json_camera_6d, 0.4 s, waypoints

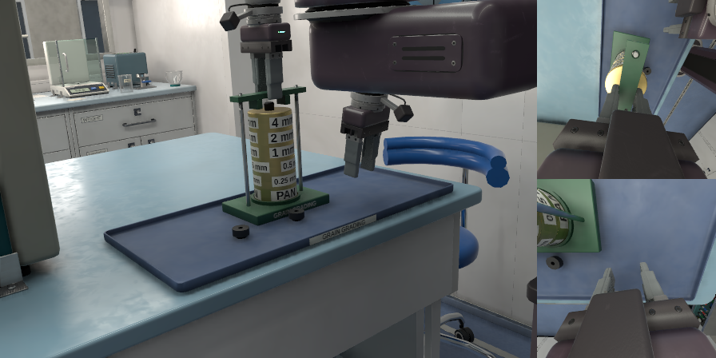R 181 -24 1085, -6 93 37, 68 -24 70, 48. L 0 -163 1026, 6 96 27, 60 18 -78, 27. Base. Camera 351, -6 -96 -27
{"right": {"position": [0.181, -0.024, 1.085], "rotation": [-0.735, -0.294, 0.611, 0.675, -0.238, 0.698], "gripper": 0.048}, "left": {"position": [0.000, -0.163, 1.026], "rotation": [0.794, -0.213, 0.569, 0.605, 0.180, -0.776], "gripper": 0.027}, "base": [0.000, 0.000, 0.000]}

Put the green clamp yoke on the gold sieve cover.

{"right": {"position": [0.181, -0.024, 1.086], "rotation": [-0.735, -0.293, 0.611, 0.675, -0.238, 0.698], "gripper": 0.048}, "left": {"position": [0.001, -0.155, 1.028], "rotation": [0.794, -0.213, 0.570, 0.605, 0.181, -0.775], "gripper": 0.017}, "base": [0.000, 0.000, 0.000]}
